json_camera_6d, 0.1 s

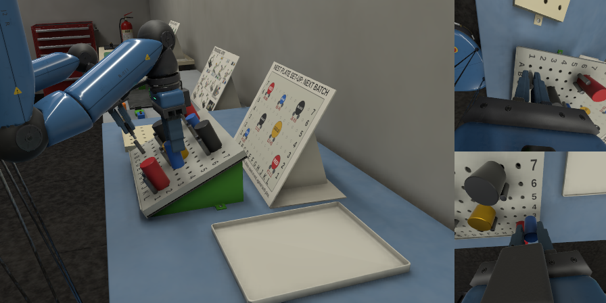R -114 -18 925, 12 92 37, 39 29 -87, 29. L -283 -70 1206, 43 79 43, 86 -51 8, 11. Base. Camera 474, -4 -93 -36
{"right": {"position": [-0.114, -0.018, 0.925], "rotation": [0.912, -0.250, 0.326, 0.393, 0.294, -0.871], "gripper": 0.029}, "left": {"position": [-0.283, -0.070, 1.206], "rotation": [-0.280, -0.336, 0.899, 0.856, -0.512, 0.076], "gripper": 0.011}, "base": [0.000, 0.000, 0.000]}

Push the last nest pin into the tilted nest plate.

{"right": {"position": [-0.122, -0.023, 0.935], "rotation": [0.913, -0.258, 0.317, 0.388, 0.301, -0.871], "gripper": 0.000}, "left": {"position": [-0.277, -0.062, 1.207], "rotation": [-0.281, -0.329, 0.902, 0.853, -0.516, 0.078], "gripper": 0.000}, "base": [0.000, 0.000, 0.000]}
